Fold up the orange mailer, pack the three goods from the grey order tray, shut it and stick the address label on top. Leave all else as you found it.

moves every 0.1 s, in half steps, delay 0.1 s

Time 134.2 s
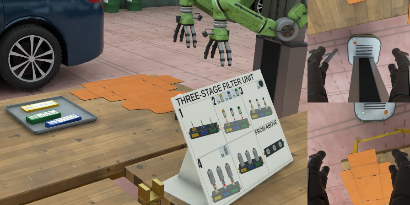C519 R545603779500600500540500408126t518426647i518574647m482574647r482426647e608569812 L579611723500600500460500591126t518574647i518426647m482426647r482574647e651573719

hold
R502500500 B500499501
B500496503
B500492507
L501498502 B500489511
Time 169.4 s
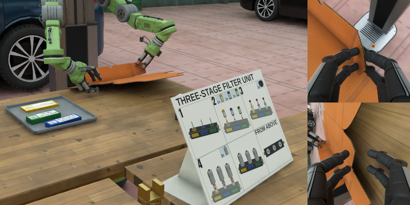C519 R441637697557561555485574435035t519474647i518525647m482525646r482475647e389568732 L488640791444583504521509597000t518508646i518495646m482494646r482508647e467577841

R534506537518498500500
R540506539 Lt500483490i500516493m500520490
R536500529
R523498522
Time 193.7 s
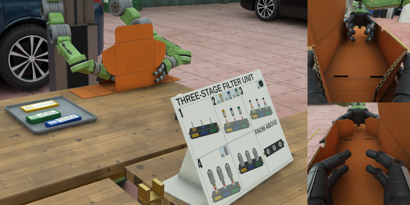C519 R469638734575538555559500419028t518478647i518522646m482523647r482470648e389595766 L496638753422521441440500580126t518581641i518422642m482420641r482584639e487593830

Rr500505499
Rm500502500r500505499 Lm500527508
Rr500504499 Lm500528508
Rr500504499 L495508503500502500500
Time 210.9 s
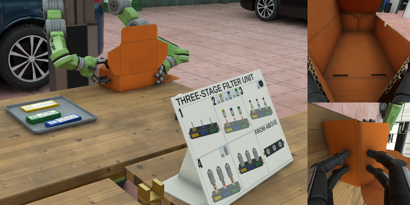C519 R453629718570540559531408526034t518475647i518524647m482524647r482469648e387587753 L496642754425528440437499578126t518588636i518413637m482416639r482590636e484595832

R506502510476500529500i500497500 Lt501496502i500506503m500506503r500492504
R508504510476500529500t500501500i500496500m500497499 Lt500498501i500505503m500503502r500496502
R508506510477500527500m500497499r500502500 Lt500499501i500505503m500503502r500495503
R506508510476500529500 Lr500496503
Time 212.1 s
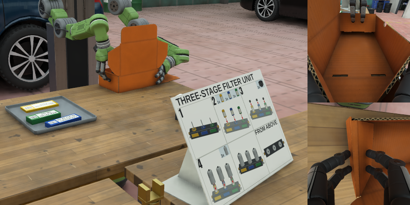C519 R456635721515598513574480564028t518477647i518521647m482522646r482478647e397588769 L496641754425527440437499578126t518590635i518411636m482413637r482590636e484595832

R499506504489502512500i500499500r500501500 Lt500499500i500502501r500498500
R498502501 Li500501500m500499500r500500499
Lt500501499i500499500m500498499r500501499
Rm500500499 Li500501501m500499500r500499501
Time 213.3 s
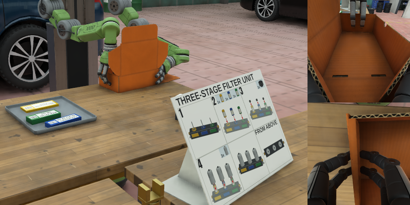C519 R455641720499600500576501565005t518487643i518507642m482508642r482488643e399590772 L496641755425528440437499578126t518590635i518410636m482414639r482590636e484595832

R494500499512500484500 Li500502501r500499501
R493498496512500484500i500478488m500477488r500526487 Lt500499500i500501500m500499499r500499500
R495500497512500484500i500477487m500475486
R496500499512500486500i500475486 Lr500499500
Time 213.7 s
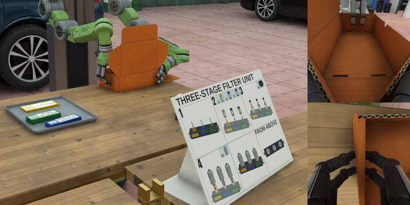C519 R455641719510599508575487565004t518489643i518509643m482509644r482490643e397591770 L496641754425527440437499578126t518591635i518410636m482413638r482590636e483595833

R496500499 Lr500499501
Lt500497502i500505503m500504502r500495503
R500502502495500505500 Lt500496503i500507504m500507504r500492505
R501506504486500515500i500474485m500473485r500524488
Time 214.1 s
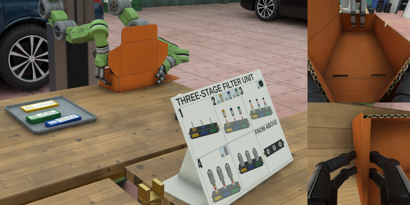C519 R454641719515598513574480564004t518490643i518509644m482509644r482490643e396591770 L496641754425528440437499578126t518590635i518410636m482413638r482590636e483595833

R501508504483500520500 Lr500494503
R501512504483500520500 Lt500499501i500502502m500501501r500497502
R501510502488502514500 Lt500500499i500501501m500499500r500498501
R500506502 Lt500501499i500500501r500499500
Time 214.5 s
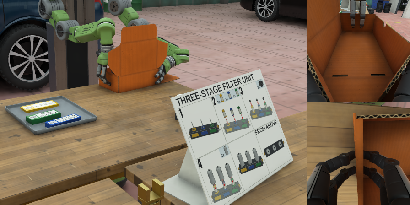C519 R454641719503600502576497565004t518489643i518508643m482509644r482490643e398591771 L496641755425527440437499578126t518589637i518412637m482415639r482588637e484595832

R498504501i500476487m500475486r500525487 Li500501500m500499499r500499500
Li500501500r500500499
Lt500501500i500501500m500499499
Li500499500m500498499r500500501
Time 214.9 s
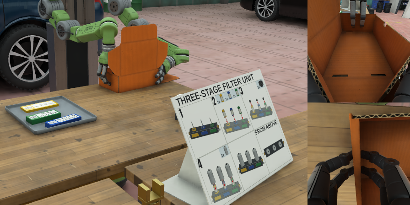C519 R455641719501600500576500565004t518489644i518508643m482508644r482489644e399591772 L496641754425528440437499578126t518591635i518411636m482414638r482589636e483595832

Lt500499501i500502502m500500501r500498502
L510492509498498501500t500495503i500507504m500506503r500493504
L523482522492494506500
L527482525495494503500t500494503i500508504m500508503r500492504
L522490522500498498500t500495502i500507503m500507503r500492504
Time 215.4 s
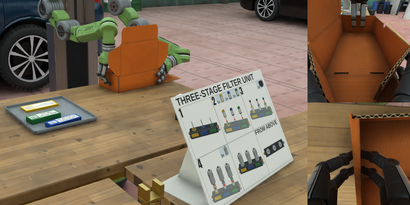C519 R455641719501600500576499565004t518489644i518508643m482508644r482489644e399591772 L498640756426525438436500577126t518588638i518415639m482417640r482586638e484595834

L519496517503500495500t500495503i500507504m500507504r500493504
L515498514506500493500t500496502i500507503m500506503r500494503
L515498514506500491500t500495504i500508505m500507504r500493504
L513496513506500491500t500490506i500512506m500511505r500489506
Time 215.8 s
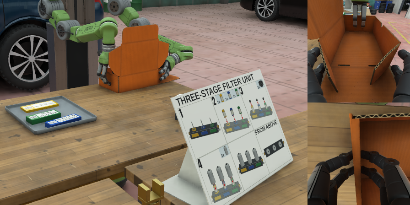C519 R455641719501600500576499565004t518489644i518508643m482508644r482489644e399591772 L503639760427528437435500576126t518582641i518421642m482424644r482577643e485594835

L512496511506500493500t500486507i500517507m500515506r500484507
L508498508506500493500m500513505
L506498508506500493500t500495502i500507503m500504502r500495502
L505498505505502495500t500498501i500504502m500501500r500499501
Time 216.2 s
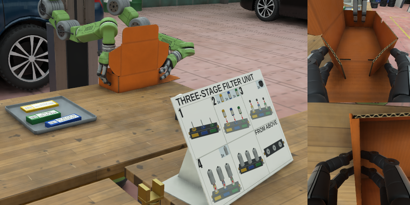C519 R455641719501600500576500565004t518489644i518508643m482508644r482489644e399591772 L506638763429535438434500576119t518569648i518433648m482438650r482564649e485594836

L503500505t500498501i500504501m500501499r500499500
Lr500498500
L500500502t500497500i500505500m500503499r500497499
L500498502t500497500i500505500r500497500
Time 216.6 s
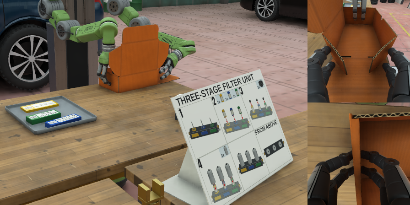C519 R455641719501600500576500565004t518489644i518508643m482508644r482489644e399591772 L507638764429538440435500576114t518566649i518436649m482440650r482561650e485593836

Lt500497500i500506500m500503500r500497500
Lt500496500i500506500m500503500r500497500
Lt500497499m500503500r500497499
Lt500497499i500505500m500503499r500497499
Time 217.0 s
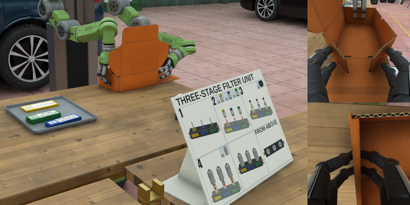C519 R455641719501600500576500565004t518489644i518508643m482508644r482489644e399591772 L507638764429538440435500576106t518562649i518440649m482443649r482558650e486593836

Lt500497499i500506500m500504499r500497499
Lt500496499i500507499m500504499r500496499
L496500499t500495499i500507499m500504499r500496499
Rt500517491i500477487m500476486r500526486 L495500497t500495499i500507499m500504499r500495499
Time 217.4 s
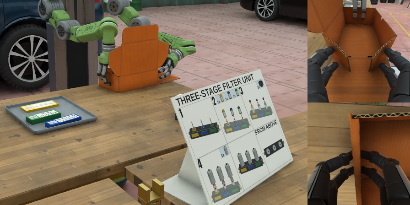C519 R455641719501600500576500565004t518489644i518508643m482508644r482489644e399591772 L507638764429538440435500576098t518558648i518444648m482448648r482553649e486593836

L489498493t500494500i500508499m500505499r500495499
L482498488t500494500i500508499m500506499r500494499
L476498482t500493500i500509499m500506499r500494499
L472498479t500492500i500510500m500508500r500492500
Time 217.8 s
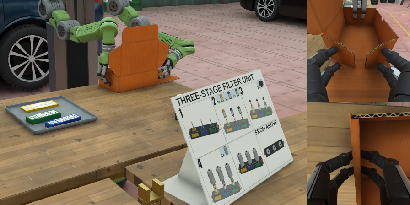C519 R455641719501600500576500565004t518489644i518508643m482508644r482489644e399591772 L505638763429537440435500576086t518552647i518450647m482454647r482547647e484593836

L470500478t500491500i500512500m500510500r500491500
L467500476t500489499i500513499m500511499r500489499
L465498473t500489499i500513499m500512498r500488498
L464498471t500487498i500515498m500515497r500485497
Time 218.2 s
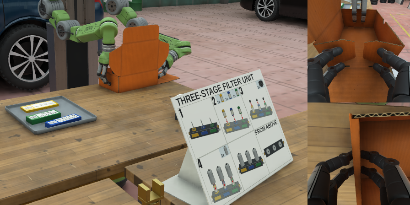C519 R455641719501600500576500565004t518489644i518508643m482508644r482489644e399591772 L500638758429537440435500576063t518541647i518462646m482464647r482538647e481594835

L462500470t500486498i500515498m500516497r500484497
L462500470t500487498i500515497m500515497r500485497
L462500470t500487498i500514497m500515497r500485497
L462498470t500489498i500513497m500513497r500487497
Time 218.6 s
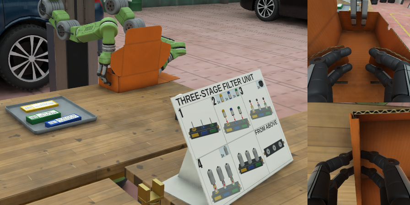C519 R455641719501600500576500565004t518489644i518508643m482508644r482489644e399591772 L492639752429538440435500576029t518525644i518480644m482481643r482520644e477595835

L464498471t500491499i500510498m500511498r500489498
L464498471t500499502i500499502m500498502r500501502
L472500479t500504503i500492504m500492504r500507504
Lt500506503i500490504m500489504r500510504
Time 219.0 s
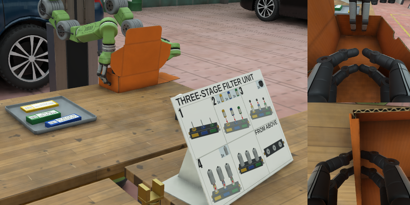C519 R455641719501600500576500565004t518489644i518508643m482508644r482489644e399591772 L485638745429538440435500576005t518513643i518492641m482493641r482508642e474596834

Li500493502
hold
Lt500501500i500498501m500497501
Lt500502500i500497501m500496501r500504501
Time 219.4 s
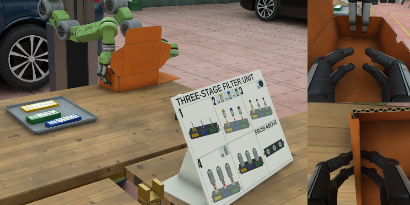C519 R455641719501600500576499565004t518489644i518508643m482508644r482489644e399591772 L483638744429538440435500576020t518519646i518483645m482484645r482517645e474596834

Lt500503500i500496501m500495501r500505501
Ri500478488m500476487 Lt500503501m500495501
Lm500496501r500504501
Lm500496501
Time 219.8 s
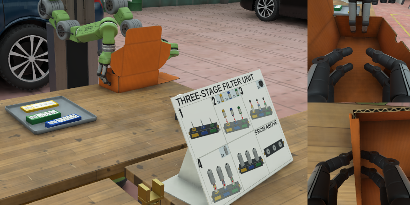C519 R455641719501600500576499565004t518489644i518508643m482508644r482489644e399591772 L483638744429538440435500576026t518521646i518479646m482480646r482520646e474596834

Lt500499500m500499501r500501501
L506498508t500495498i500506498m500506498r500494498
L519498517t500488496i500517495m500517494r500483494
L529500525t500482493i500525490m500526489r500474489
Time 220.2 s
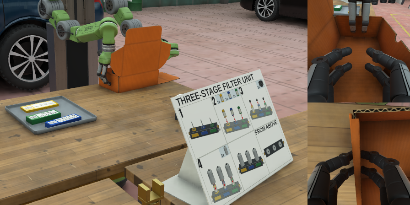C519 R455641719501600500576499565004t518489644i518508643m482508644r482489644e399591772 L484638744429538440435500576026t518521646i518479646m482479646r482521647e474596834

L536500531t500487495i500519492m500519492r500481492
L544500538t500499501i500501501m500501501r500499501
L551498543t500506503i500491504m500494503r500506503
L558498549499502498500t500508503i500489504m500491503r500509503
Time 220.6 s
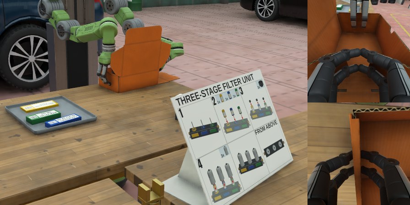C519 R455641719501600500576499565004t518489644i518508643m482508644r482489644e399591772 L492638751429537440435500576000t518509642i518496640m482494641r482506641e477596835

L567498555494504492500t500515503i500482505m500484504r500516504
L561494552484514482500t500519502i500478503m500478503r500522503
L549492543473524467500t500517501i500480502m500480502r500520502
L541490535467530459500
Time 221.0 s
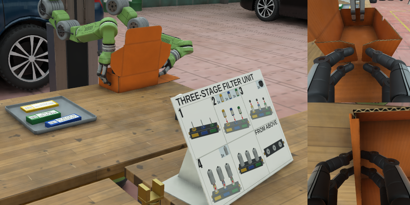C519 R455641719501600500576499565004t518489644i518508643m482508644r482489644e399591772 L505638762429538440439509578028t518524646i518479646m482479646r482521646e484593836

L538488530463532458500
L534488529463532458500
L534488529463532458500
L534490529465532457500
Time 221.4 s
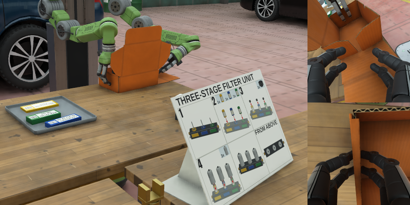C519 R455641719501600500576499565004t518489644i518508643m482508644r482489644e399591772 L514636770430545445465546582051t518534646i518467646m482466646r482533646e489592836

L534490531465532459500
R496506501505500495500 L536488531465532459500
R496504499511500488500 L539488534465532459500
R494504499514500483500 L542488537463532458500e518484509
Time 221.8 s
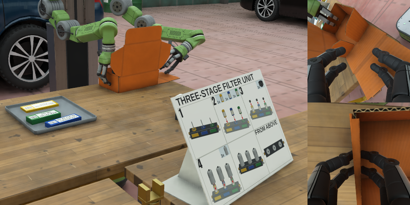C519 R455641719502600501576498565004t518489644i518508643m482508644r482489644e398591772 L521634776432552448502572570052t518534646i518466646m482466646r482534646e493591837

R492506498517500481500e486506490 L542490537463530458500e518478511
R493506496517500480500 L534508531469526466500e515486508
R493506496517500480500 L522532522479520474500e513504505
R492506498514500483500e494504492 L512532511487512485500e508510502
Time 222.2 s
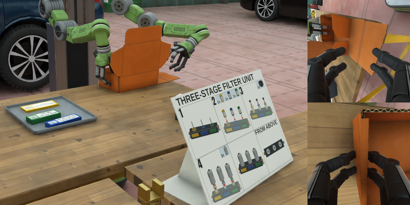C519 R454641719515598512574481564004t518490643i518509644m482509644r482490643e396591770 L530634784437558448538581545052t518534646i518466646m482466646r482534646e496587839

R494506499512500486500i500475486m500474485e492496492 L503514505496504493500
R496504499508500492500 L500500500
hold
R498504501
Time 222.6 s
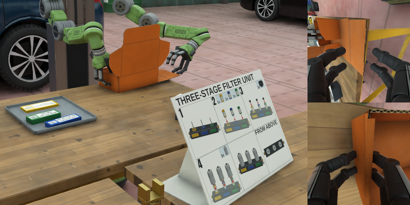C519 R454641719524595520572468562004t518490643i518510644m482510645r482491643e394591768 L532638786439560448546580539052t518534646i518466646m482466646r482534646e497588840

hold
hold
hold
R498504501502500499500 L484504490
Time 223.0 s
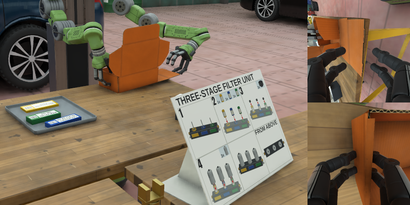C519 R454641719525595520572468562004t518490643i518510644m482510645r482491643e394591768 L532638786439560448546580539052t518534646i518466646m482466646r482534646e497589839

Rt500515493i500474485m500473484r500524487 L468508478
R498506501502500499500 L460506470
R498506501500500502500 L462496470
R501504504488500516500 L470474478
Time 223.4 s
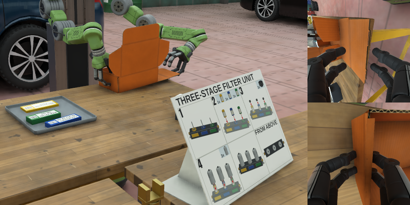C519 R454641719525595521572467562004t518490643i518510644m482510645r482491643e394591768 L527639781439560448546580539052t518534646i518466646m482466646r482534646e493591839

R506504508474500533500 L482452488497500503500
R506506510468500540500 L483436486494500507500
R506506510468500538500 L476430480491500510500
R504506507472500532500 L462422468488500514500
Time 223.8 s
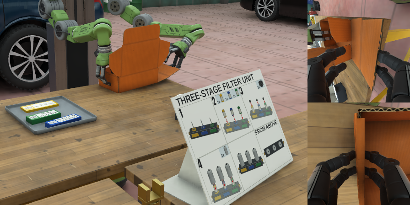C519 R454641719506600505576492565004t518489644i518509643m482509644r482490643e398590771 L522630777438558447544581538052t518534646i518466646m482466646r482534647e489589838

R502506507477500527500t500517490i500478488m500477487r500526485 L448420459488500516500e479486495
R501506504482500522500t500519490i500480490m500479489r500528484 L436426450486502517500e475496494
R499504504488500516500 L431440444483502519500r500499500e473504493
R498504501492500508500t500521489i500482491m500481491r500530483 L431458444483500520500e472512495
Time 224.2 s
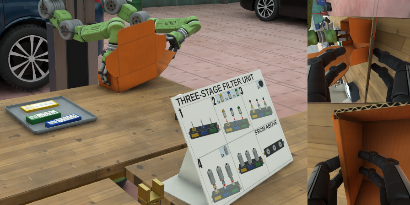C519 R455641719486598488575518564004t518486645i518506642m482506642r482487645e403590773 L513614769433547443536588531052t518535646i518466646m482466646r482535647e485586838

Re501504502 L433474447482500522500r500498500e474520496
R496504501 L441488455480500524500
L452502462480500522500t500498500i500502500m500502500r500497500
L465512473483500519500t500497500i500505500m500505500r500495500
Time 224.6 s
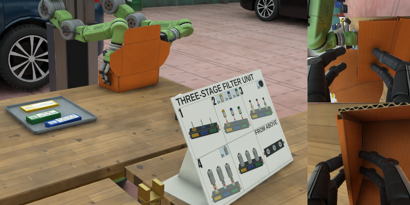C519 R455641719483597485574523563004t518487645i518507642m482507643r482488645e403590774 L499607757427529438522596519052t518534646i518466646m482466646r482535647e479589837

L476518482486500515500t500490498i500515497m500515497r500486497
L484520490491498512500t500482495i500526492m500526492r500474492
L491520496494498507500t500474491i500536485m500536485r500464485
L494520499t500479493i500528488m500528488r500472488
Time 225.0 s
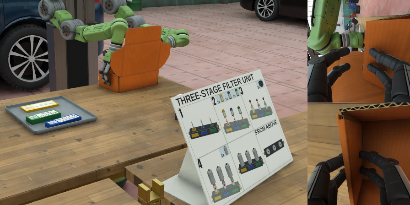C519 R455641719483597484574523563004t518487645i518507642m482507643r482488645e403590774 L494610753425514436510599509028t518523644i518479644m482479644r482522644e478592836

Ri500482491r500529482 L496520499500500500500t500510506i500486507m500486507r500514507
L500518502r500519509
L503518505r500522509
L501512504t500510502r500517504
